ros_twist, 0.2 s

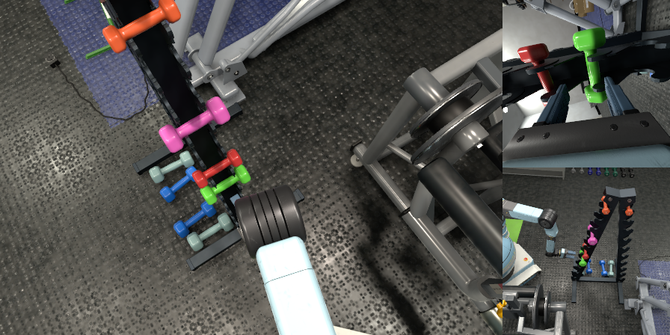R 551 -563 530, 69 -70 -20, -14 14 -98, 60. Camera 357 -294 1739, 14 -31 -94, -97 -22 -7

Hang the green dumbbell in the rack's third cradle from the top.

twist: {linear: {x: -0.005, y: 0.004, z: -0.063}, angular: {x: 0.00, y: 0.00, z: 0.00}}
gripper: {position: 0.060}
